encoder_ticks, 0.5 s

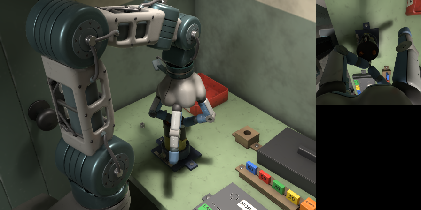R joints -13 0 -8 128 0 61 63, 480 97 103, -1 0 -100, 64 -77 -1, 4, tips 0 -11 127, 107 0 151, 0 11 127, -107 0 151. Torso joints 538. Camera -18 -542 767, 45 67 -59, 80 -60 -7
1902,2048,1957,3499,2043,2739,2767,4,0,-11,127,107,0,151,0,11,127,-107,0,151,538

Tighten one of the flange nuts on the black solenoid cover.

1868,2105,1961,3498,2041,2736,2960,0,0,-3,119,104,0,152,0,-2,114,-103,0,153,538
